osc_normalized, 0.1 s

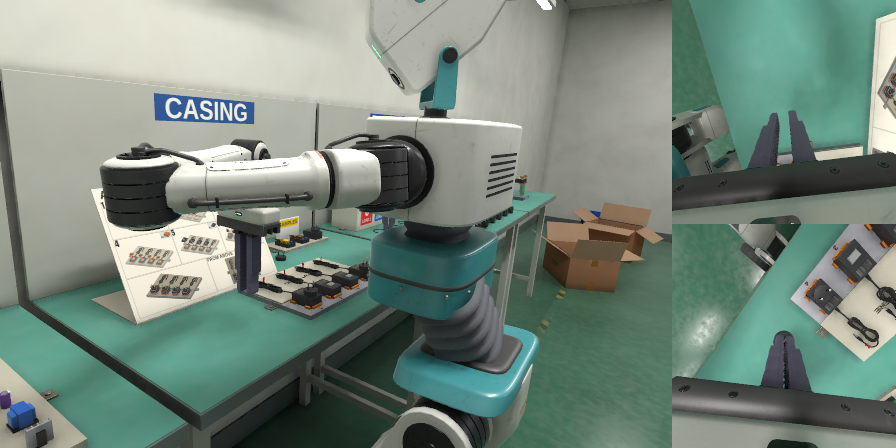R 302 -287 923, 0 -2 -100, 86 51 -1, 3. L 339 220 900, 0 0 -100, 100 0 0, 16. Base. Camera -264 782 1227, 56 -80 -23, -81 -58 5

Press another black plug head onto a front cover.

[0.009, 0.170, -0.003, 0.003, -0.002, -0.125, 1.00, 0.000, 0.000, 0.000, 0.000, 0.000, 0.000, 0.75, 0.000, 0.000, 0.000]
